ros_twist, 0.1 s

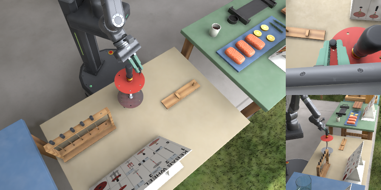R 415 -355 288, 66 -24 -71, -36 -93 -1, 12. Base. Camera 587 -812 1000, -13 43 -89, 93 36 3

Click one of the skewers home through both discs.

twist: {linear: {x: -0.001, y: -0.001, z: -0.065}, angular: {x: 0.00, y: 0.00, z: 0.00}}
gripper: {position: 0.000}
cmd_vel: {linear: {x: 0.000, y: 0.000}, angular: {z: 0.00}}
